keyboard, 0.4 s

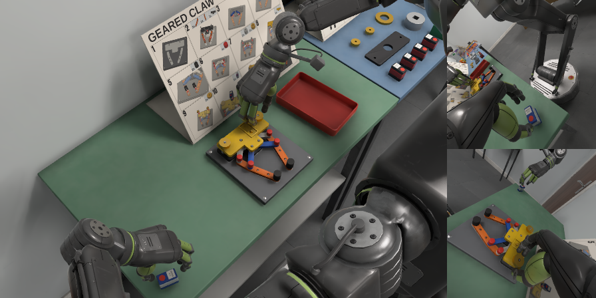R 89 849 694, 1 100 -1, -69 0 -73, 32, tips 15 23 125, 23 70 125, 6 70 125, -10 40 66, -22 39 59. L -110 853 299, 1 100 -1, -91 0 -41, 50, tips 15 -14 124, 24 -79 125, 6 -79 125, -10 -40 66, -21 -39 60. Base. Camera 915, 0 82 57, 100 0 0

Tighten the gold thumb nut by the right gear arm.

R> a1 r1 s1 q40
